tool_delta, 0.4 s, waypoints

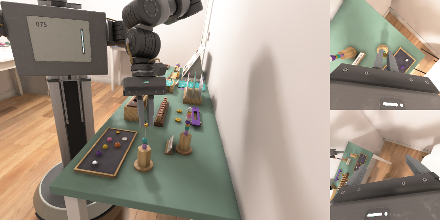R -611 67 421, 52 72 -46, -82 27 -50, 110. L -29 251 452, 12 93 -35, -95 0 -32, 12. Base. Camera 407, 4 42 91, 100 -9 0

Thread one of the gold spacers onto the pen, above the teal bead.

R500500500 L486500534500500500488 B500500500
